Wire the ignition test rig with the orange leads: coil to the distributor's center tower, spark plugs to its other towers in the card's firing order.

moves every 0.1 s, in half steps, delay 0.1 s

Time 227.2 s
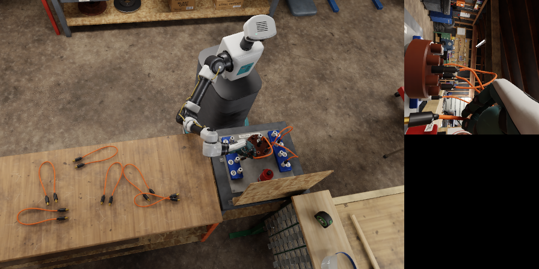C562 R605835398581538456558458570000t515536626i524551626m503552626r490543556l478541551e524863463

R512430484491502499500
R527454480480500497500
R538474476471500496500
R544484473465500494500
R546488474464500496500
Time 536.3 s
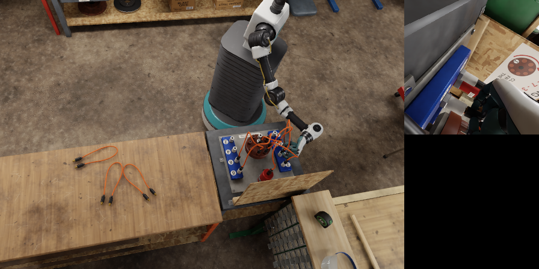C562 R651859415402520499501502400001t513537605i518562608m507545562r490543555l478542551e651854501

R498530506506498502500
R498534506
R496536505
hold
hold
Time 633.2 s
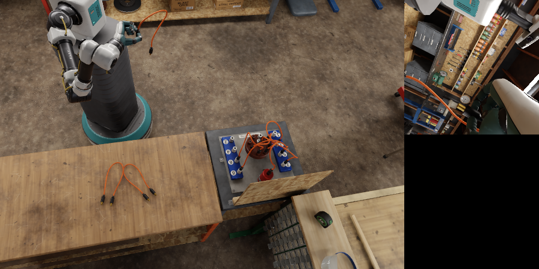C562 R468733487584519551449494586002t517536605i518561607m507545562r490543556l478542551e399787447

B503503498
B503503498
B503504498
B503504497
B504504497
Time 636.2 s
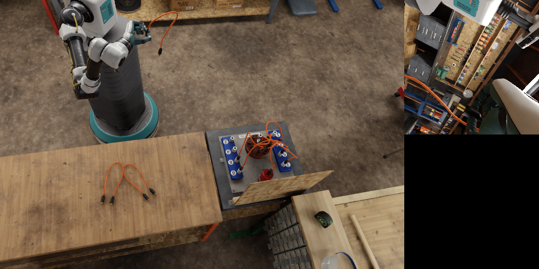C562 R477733488586519546454494589002t517536605i518561607m507545562r490543556l478542551e406787452

B501501499
hold
hold
B503504498
B510510493
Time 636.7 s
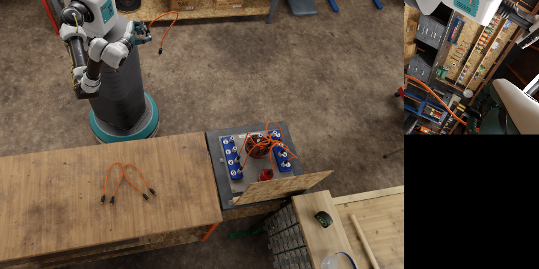C562 R478733488587519546454494589002t517536605i518561607m507545562r490543556l478542551e407787452

B519518486
B526526481
B533534476
B538539473
B543543470
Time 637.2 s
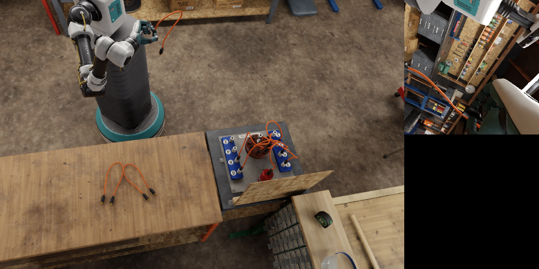C562 R487733489589519541459494591002t517536605i518561607m507545562r490543556l478542551e416787457

B546545467
B548547465
B547546466
B546546467
B543542469
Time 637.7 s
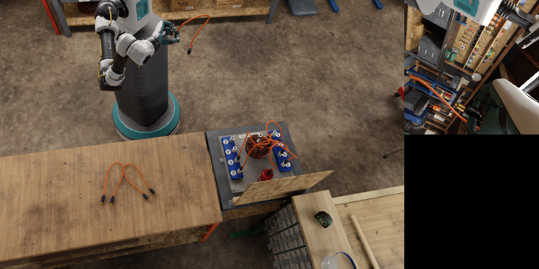C562 R510733488593519530470494595002t517536605i518561607m507545562r490543556l478542551e434787465

B539538472
B533533476
B526527481
B519520486
B511511491
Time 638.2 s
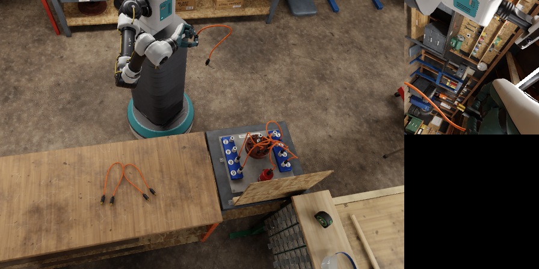C562 R529733485596519521480494598002t517536605i518561607m507545562r490543556l478542551e449787469

B504504497
B501501500
B501501500
B502501498
B502503498
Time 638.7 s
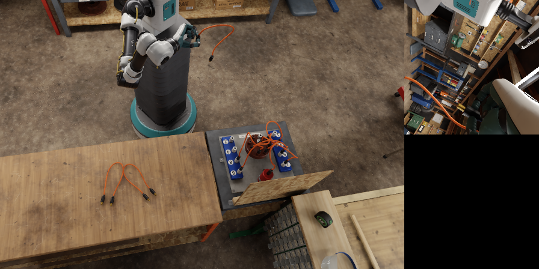C562 R530733484596519519481494598002t517536605i518561607m507545562r490543556l478542551e451787470

B503504497
B504505497
Rt505525485i508470471 B505505497
B505505496
B506505495
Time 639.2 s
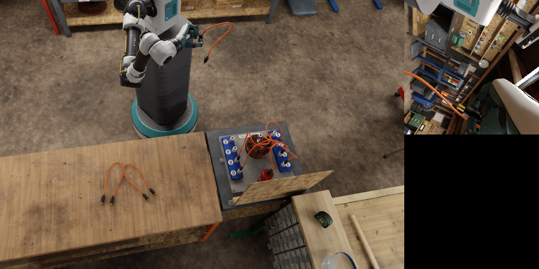C562 R533733485596519519482494598002t517536605i518561607m507545562r490543556l478542551e454787471

B506506496
B507507496
B507507495
B507508494
B507508494
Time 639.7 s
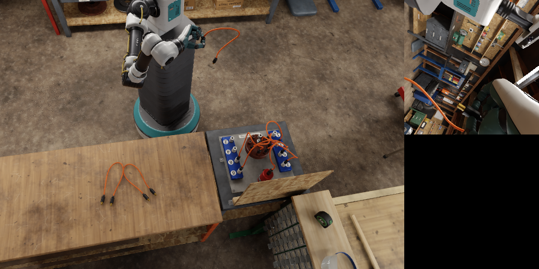C562 R536733483597519517484494599002t518536605i518561607m507545562r490543556l478542551e458787471

B508508495
B508508495
B507508494
B507507494
B507507495
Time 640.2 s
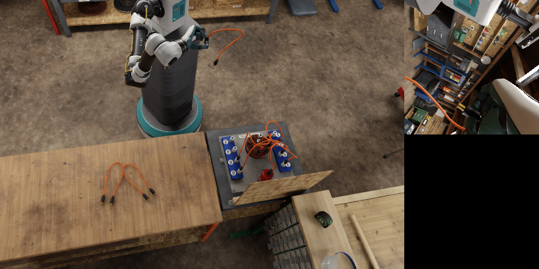C562 R540733482597519515486494599002t518536605i518561607m507545562r490543556l478542551e460787472

B507507495
B507507495
B507507495
B506507496
B505506496
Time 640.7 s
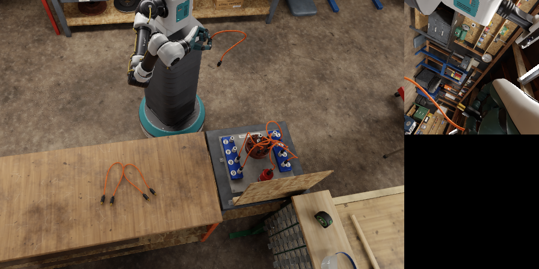C562 R543733481597519513488494599002t518536605i518561607m507545562r490543556l478542551e464787472

B505505496
B505504497
B504504497
B503503498
B502502498
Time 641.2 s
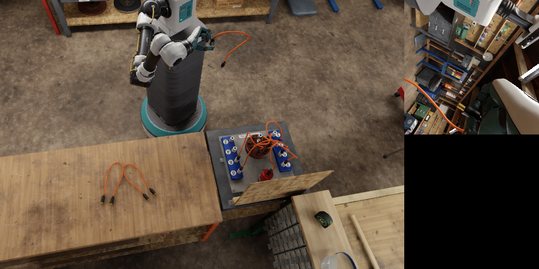C562 R545733481597519512489494599002t518536605i518561607m507545562r490543556l478542551e466787473

B501502499
hold
hold
hold
B501500499
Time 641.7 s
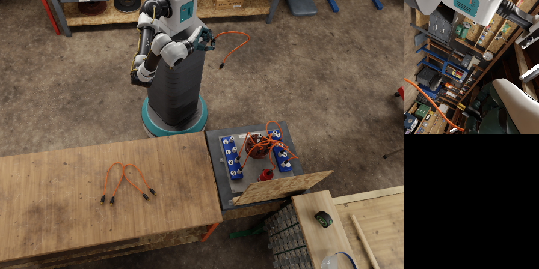C562 R546733481597519511490494599002t518536605i518561607m507545562r490543556l478542551e466787473

hold
B501501499
B501502499
B502502499
B502502499
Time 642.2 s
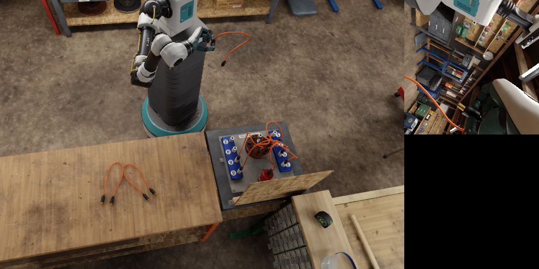C562 R546733480598519511490494599002t518536605i518561607m507545562r490543556l478542551e467787473

B502502499
B502502498
B503502498
B503503498
B503503498
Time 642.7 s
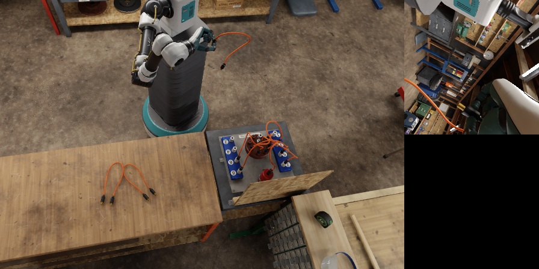C562 R547733480598519510491494599002t518536605i518561607m507545562r490543556l478542551e468787473

B503503498
B503503498
B503504498
B503504498
B503504497
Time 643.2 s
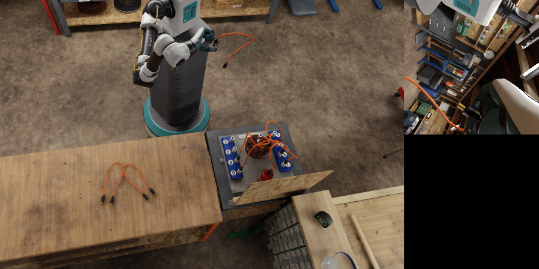C562 R549733480598519510491494599002t518536605i518561607m507545562r490543556l478542551e470787473

B503503497
B504503497
B504504497
B504504497
B504504498
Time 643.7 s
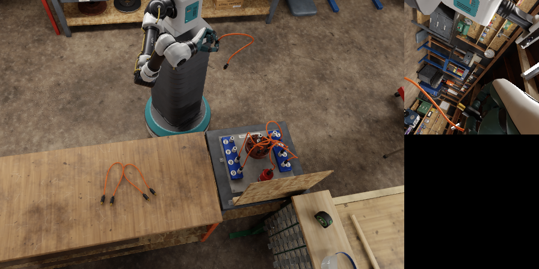C562 R550733479598519509492494600002t518536605i518561607m507545562r490543556l478542551e471787473

B504504498
B504504497
B504504497
B504504497
B503504497
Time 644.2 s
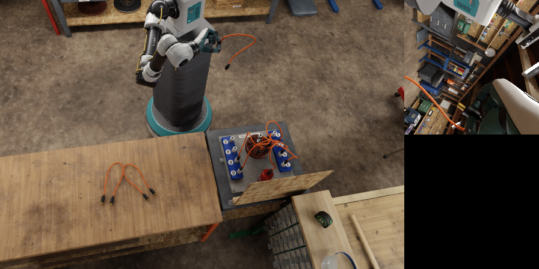C562 R553733478598519508493494600002t518536605i518561607m507545562r490543556l478542551e473787473

B503504497
B503504497
B504504498
B504503498
B503503498
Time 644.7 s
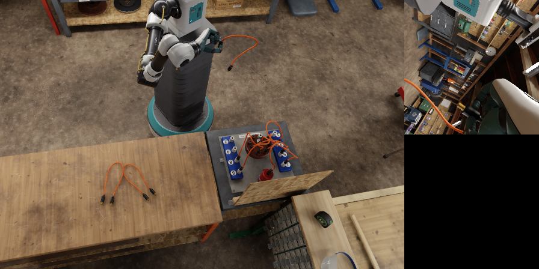C562 R554733478598519507494494600002t518536605i518561607m507545562r490543556l478542551e475787474

B503503497
B503503498
B503503498
B502503498
B502502498
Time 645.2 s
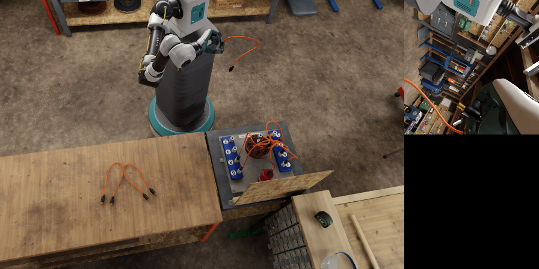C562 R556733477598519506495494600002t518536605i518561607m507545562r490543556l478542551e476787474

B502502499
B502502499
hold
B501501499
B501501499
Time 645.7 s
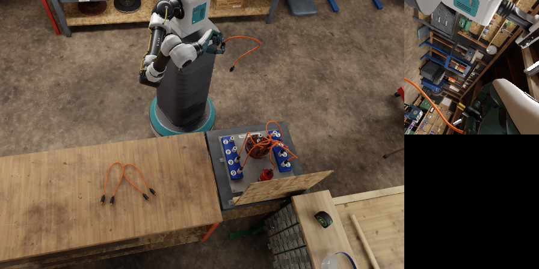C562 R557733477598519505496494600002t518536605i518561607m507545562r490543556l478542551e477787474

B501501499
hold
hold
B503503498
B509510493
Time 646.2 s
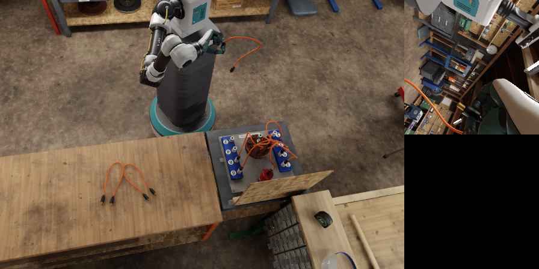C562 R557733477598519505496494600002t518536605i518561607m507545562r490543556l478542551e477787474

B519519486
B529529479
B537537474
B541541471
B541541471
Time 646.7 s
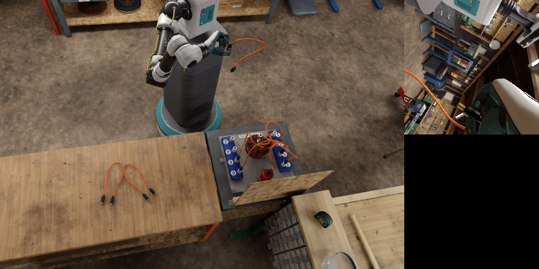C562 R566733473598519499502494600002t518536605i518561607m507545562r490543556l478542551e489787474

B539539472
B534534475
B526526481
B515515488
B505505496
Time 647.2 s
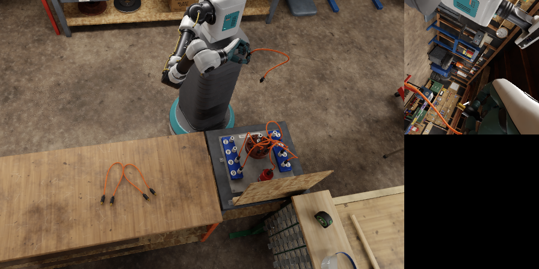C562 R584733464598520490511494599002t518536605i518561607m507545562r490543556l478542551e502787474

hold
hold
hold
hold
hold
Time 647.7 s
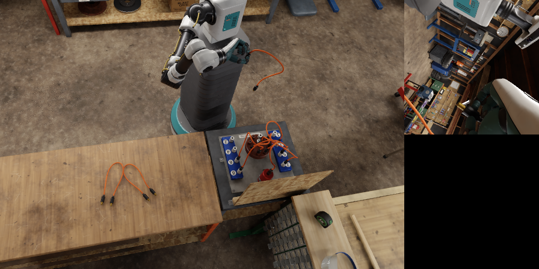C562 R582733464598519489512494599002t518536605i518561607m507545562r490543556l478542551e504787474

hold
hold
hold
hold
hold
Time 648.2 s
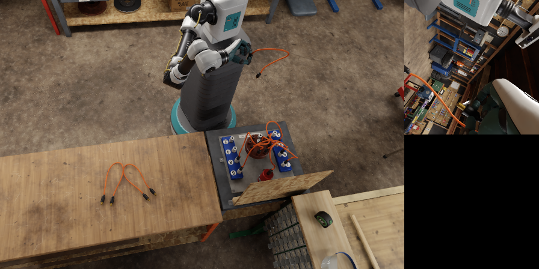C562 R584733464598519489512494599002t518536605i518561607m507545562r490543556l478542551e505787474

hold
R505500504
R502508504e494510501
R500520503e493524500
R500536503e496538499
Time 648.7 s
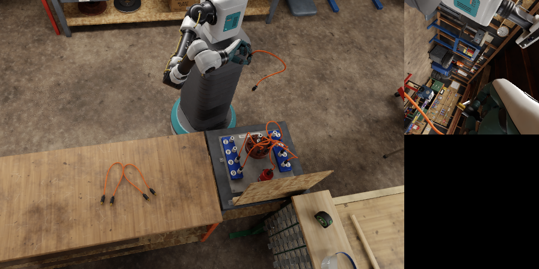C562 R584734464598519489512494599002t518536605i518561607m507545562r490543556l478542551e505788474

R500544503e493546500
R503552502e489552502
R503552502e489550502
R502544504e491544499
R502542504e491544499
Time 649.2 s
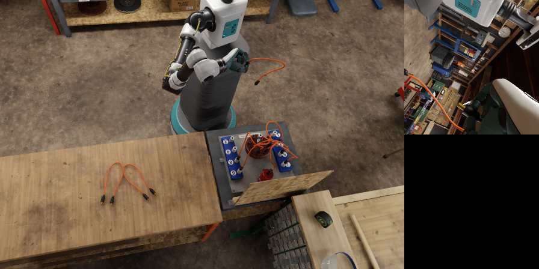C562 R584748464598519489512494599002t518536605i518561607m507545562r490543556l478542551e503802474

R502538504e492542497
R502538504e492540497
R500538503e492540497
R500540503e490542497
R502542504e490544497
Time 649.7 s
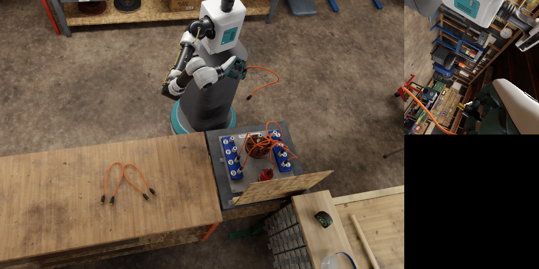C562 R584758463598519489512494599002t518536605i518561607m507545562r490543556l478542551e503811473

R502540504e490542497
R502538504e491540496
R501536506e491540496
R501534506e492540494
R501528506e494536491
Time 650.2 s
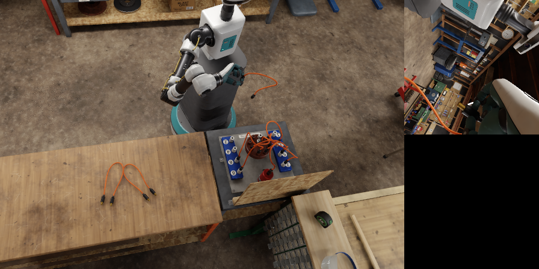C562 R584770464597519489512494599002t518536605i518561607m507545562r490543556l478542551e501823472

R501514506e495522494
R501502506
hold
hold
hold
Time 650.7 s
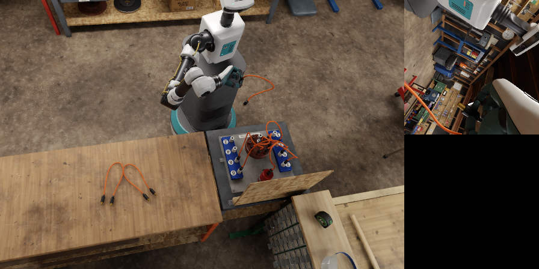C562 R584773464598519489512494599002t518536605i518561607m507545562r490543556l478542551e501827470

hold
hold
hold
hold
hold
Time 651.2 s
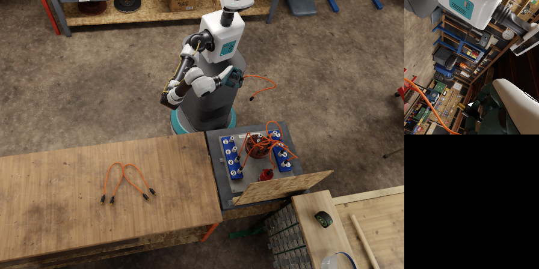C562 R584774464598519489512494599002t518536605i518561607m507545562r490543556l478542551e501827470

hold
hold
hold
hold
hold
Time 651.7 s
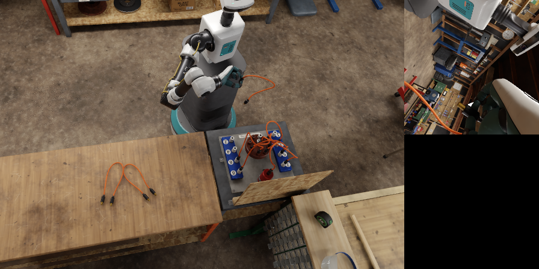C562 R584774464598519489512494599002t518536605i518561607m507545562r490543556l478542551e501828470

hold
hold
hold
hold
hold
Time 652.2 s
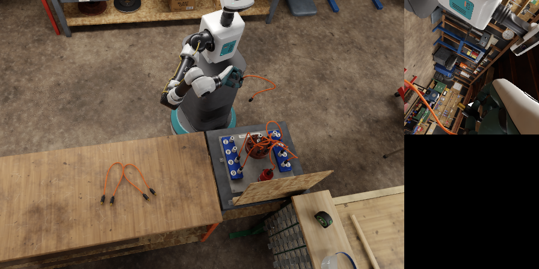C562 R584774464598519489512494599002t518536605i518561607m507545562r490543556l478542551e501828470

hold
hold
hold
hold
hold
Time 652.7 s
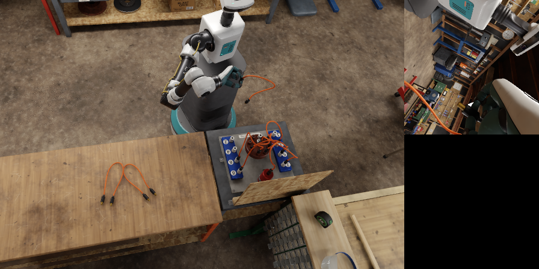C562 R584774464598519489512494599002t518536605i518561607m507545562r490543556l478542551e501828470

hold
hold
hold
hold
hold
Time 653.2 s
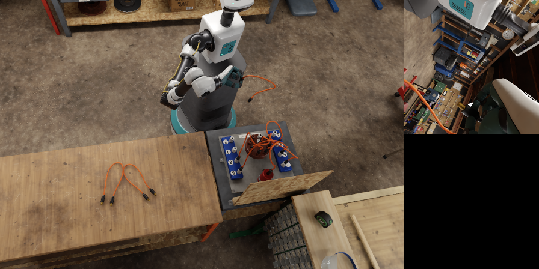C562 R584774464598519489512494599002t519536605i518561607m507545562r490543556l478542551e501828470

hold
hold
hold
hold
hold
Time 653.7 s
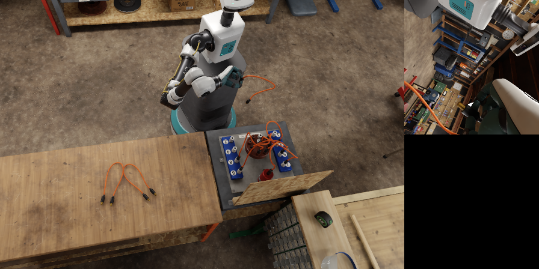C562 R584774464598519489512494599002t519536605i518561607m507545562r490543556l478542551e501828470

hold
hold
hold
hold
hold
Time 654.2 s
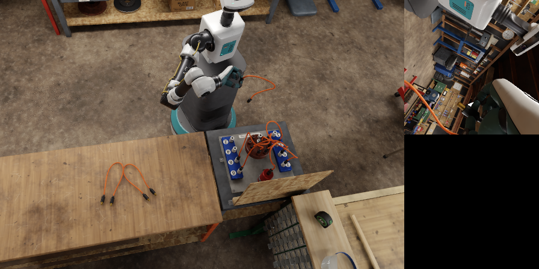C562 R584774464598519489512494599002t519536605i518561607m507545562r490543556l478542551e501828470

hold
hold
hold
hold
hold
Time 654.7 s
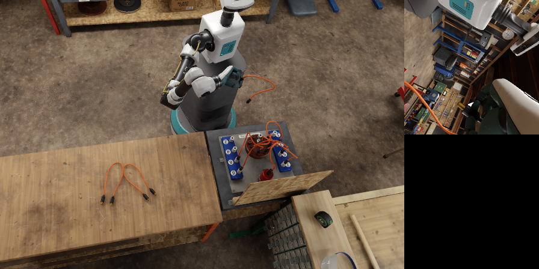C562 R584774464598519489512494599002t519536605i518561606m507545562r490543556l478542551e501828470

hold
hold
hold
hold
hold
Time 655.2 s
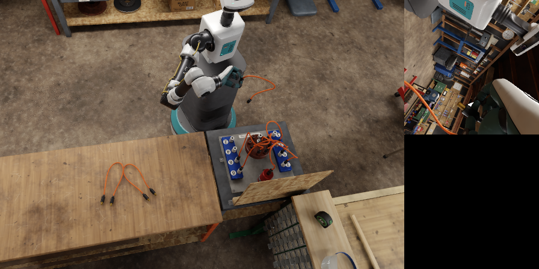C562 R584774464598519489512494599002t519536605i518561606m507545562r490543556l478542551e501828470

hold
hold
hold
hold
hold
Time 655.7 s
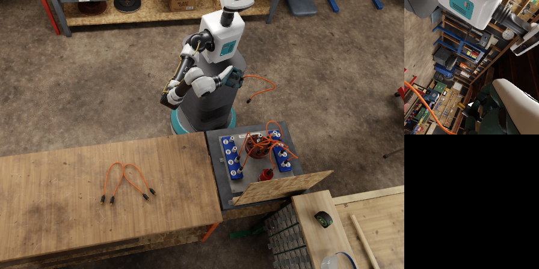C562 R584774464598519489512494599002t519536605i518561606m507545562r490543556l478542551e501828470

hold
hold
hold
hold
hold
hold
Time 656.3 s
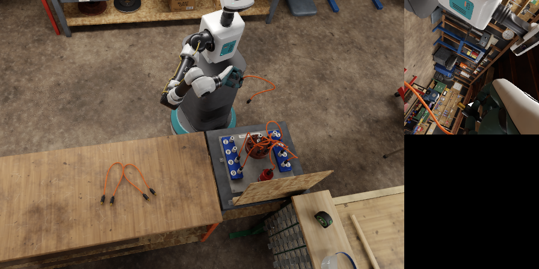C562 R584774464598519489512494599002t519536605i518561606m507545562r490543556l478542551e501828470

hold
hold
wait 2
R500512497497500500500
R497530490
R496548482494500501500
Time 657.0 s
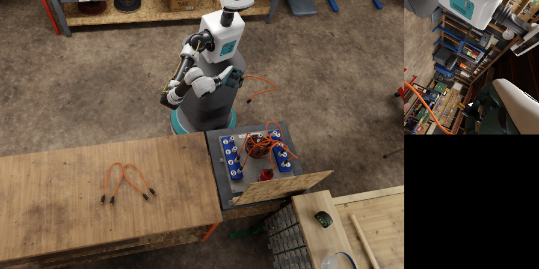C562 R584775464598519489512495599002t519536605i518561606m507545562r490543556l478542551e501828471

R494558478493498500500
R493564475492498501500
R493562475492500501500
R495562476493500502500
R494562478494500501500
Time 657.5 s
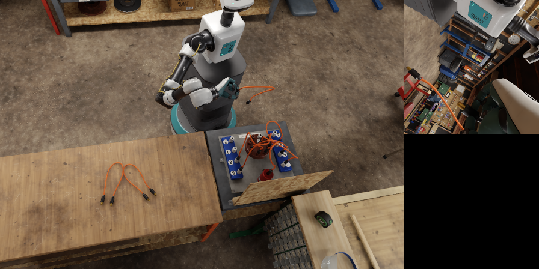C562 R582790457598519489511501599002t519536605i518561606m507545562r490543556l478542551e494833475

R493564475493500500500
R492564477492500501500
R496564482493498502500
R498564489
R499566494497500500500
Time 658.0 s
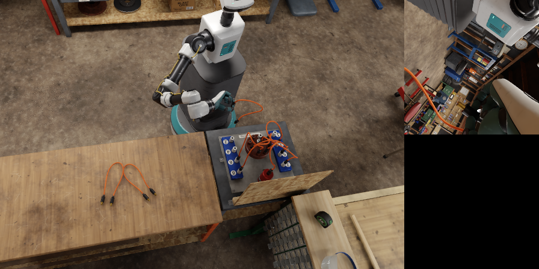C562 R580809450598519489510507599002t519536605i518561606m507545562r490543556l478542551e491840481

R500568500
R500568503
R500568503
R500568503
R502568504
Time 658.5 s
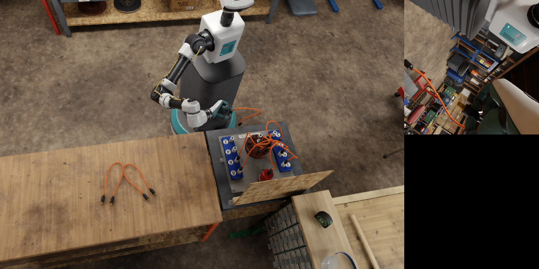C562 R580828450598519488511508599002t519536605i518561606m507545562r490543556l478542551e487846487

R502568504
R503566500
R513554479
R525536456
R541520431
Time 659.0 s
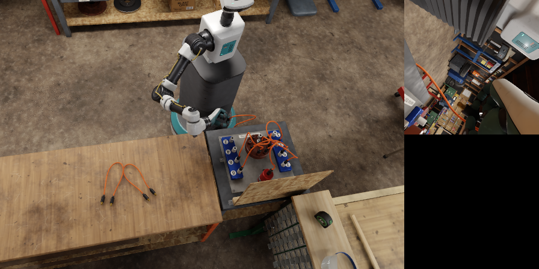C562 R581844448598519488511508599002t519536605i518561606m507545562r490543556l478542551e490853491

R551508413
R557502405t502525485
R552502412
R539508437
R522516464
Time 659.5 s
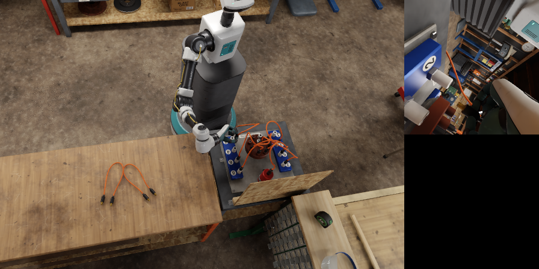C562 R594848424598519489510507599002t518536605i518561607m507545562r490543556l478542551e523853477

R507520483
R501516496
R500508503
hold
hold
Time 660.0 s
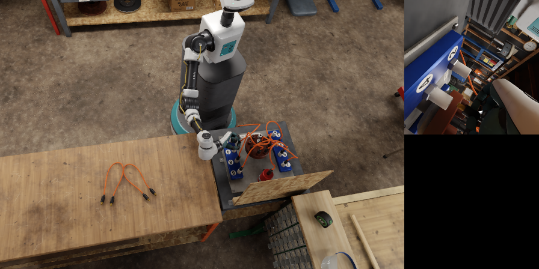C562 R596853421598519488510508599002t517536605i518561607m507545562r490543556l478542551e526852476

hold
hold
hold
R499496502
hold
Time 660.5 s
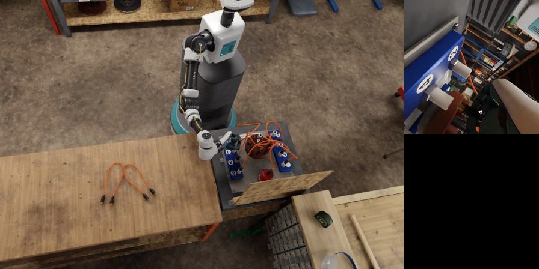C562 R596853421597519488511508599002t517536605i518561607m507545562r490543556l478542551e526852476

R499496502
hold
hold
hold
hold
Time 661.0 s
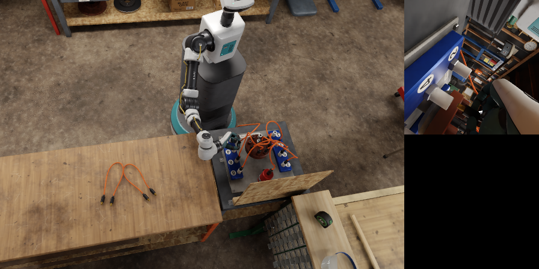C562 R596853421597519488511508599002t517536605i518561607m507545562r490543556l478542551e525852476

hold
R497496500503502500500
R492496497504504501500
R486498492507506500500
R484498488507506500500
R487500491504506501500
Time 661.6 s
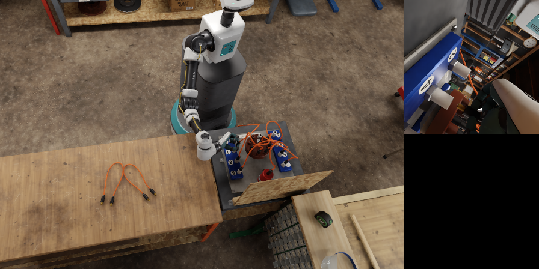C562 R594853419597520486513505599002t517536605i518561607m507545562r490543556l478542551e524852476

R494502495503504500500
hold
hold
hold
hold
